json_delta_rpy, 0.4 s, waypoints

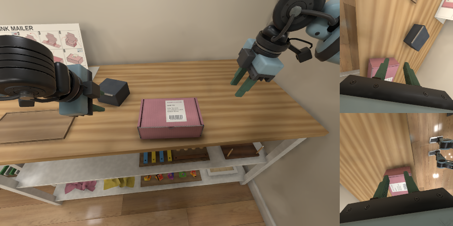R 549 -209 212, 13 15 -98, -99 -2 -14, 40. L 511 212 189, 57 -4 -82, 82 10 56, 40. Base. Head 0 47. Camera 201 0 469, 68 0 -73, 0 -100 0

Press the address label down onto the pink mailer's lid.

{"done": true}
